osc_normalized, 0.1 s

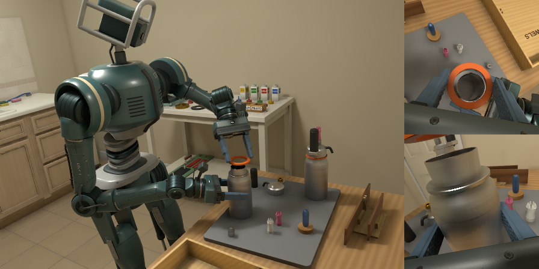R 461 9 103, 80 57 -16, 58 -82 0, 75. L 459 7 219, 45 -41 -79, -66 -76 2, 64. Base. Camera 909 -864 631, -52 79 -32, 85 53 -9

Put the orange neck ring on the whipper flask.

[0.000, 0.000, 0.000, 0.000, 0.000, 0.000, -0.19, -0.004, -0.002, -0.009, 0.000, 0.000, 0.000, 0.01, 0.000, 0.000, 0.000]
